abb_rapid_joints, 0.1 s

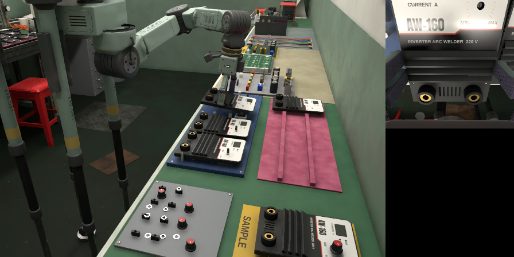R joints -77 103 76 125 67 97 130, 570 78 872, -10 0 -99, -2 -100 0, 111. Torso joints 577. Base. Camera 735 -927 1264, -24 86 -45, 96 26 0
MoveAbsJ [-76.7,102.8,76.4,124.8,67.2,97.4,130.3], vmax, fine, tool0;
g_MoveTo 111.4;
Set_torso [577.0];
Set_base [0.0,0.0,0.0];

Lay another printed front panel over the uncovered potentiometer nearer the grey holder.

MoveAbsJ [-76.7,102.6,76.7,125.0,67.4,97.2,130.2], vmax, fine, tool0;
g_MoveTo 100.0;
Set_base [-0.2,0.1,0.0];
